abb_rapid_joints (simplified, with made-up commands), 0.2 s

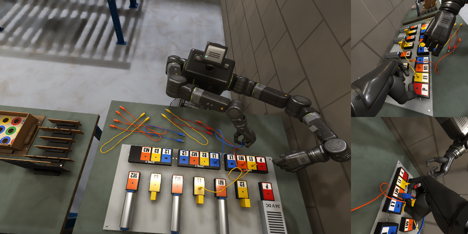R joints 137 -13 -87 67 97 -55 -12, 519 278 951, 45 3 -89, -1 100 3, 2, tips 17 34 107, 24 57 109, 7 45 62, -10 42 56, -22 42 51. L joints 151 61 -111 56 134 -98 -37, 540 442 985, -19 -18 -97, -70 71 0, 12, tips 18 -28 106, 17 -66 108, 6 -43 74, -10 -40 66, -21 -39 59. Torso joints 86. Base. Camera 905 -11 1742, -47 -8 -88, -32 95 8
T_ROB_R: MoveAbsJ [137.0,-13.0,-86.8,66.6,96.9,-54.7,-12.4], v10, fine, tool0;
T_ROB_R: g_MoveTo 2.1;
T_ROB_R: Set_thumb [17.4,33.9,106.7];
T_ROB_R: Set_index [23.5,56.8,108.9];
T_ROB_R: Set_middle [6.5,45.2,62.4];
T_ROB_R: Set_ring [-10.4,42.5,56.0];
T_ROB_R: Set_little [-21.9,42.0,50.9];
T_ROB_L: MoveAbsJ [151.0,61.3,-110.7,55.7,134.2,-97.8,-37.2], v10, fine, tool0;
T_ROB_L: g_MoveTo 12.0;
T_ROB_L: Set_thumb [17.7,-27.6,106.3];
T_ROB_L: Set_index [17.3,-65.9,107.9];
T_ROB_L: Set_middle [6.4,-43.3,74.4];
T_ROB_L: Set_ring [-9.9,-40.3,65.9];
T_ROB_L: Set_little [-21.5,-38.8,59.5];
Set_torso [85.7];
Set_base [0.0,0.0,0.0];

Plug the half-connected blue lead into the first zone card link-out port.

T_ROB_R: MoveAbsJ [137.0,-11.1,-88.7,70.0,90.4,-49.4,-14.2], v100, fine, tool0;
T_ROB_R: g_MoveTo 0.0;
T_ROB_R: Set_thumb [19.3,46.8,99.7];
T_ROB_R: Set_index [20.7,44.5,100.7];
T_ROB_R: Set_middle [6.5,44.4,62.9];
T_ROB_R: Set_ring [-10.6,42.7,55.7];
T_ROB_R: Set_little [-21.3,41.2,51.7];
T_ROB_L: g_MoveTo 12.1;
T_ROB_L: Set_thumb [17.6,-27.6,106.3];
T_ROB_L: Set_index [17.7,-66.1,107.9];
T_ROB_L: Set_middle [6.4,-43.4,74.6];
T_ROB_L: Set_ring [-10.1,-40.2,65.4];
T_ROB_L: Set_little [-20.9,-39.0,59.2];
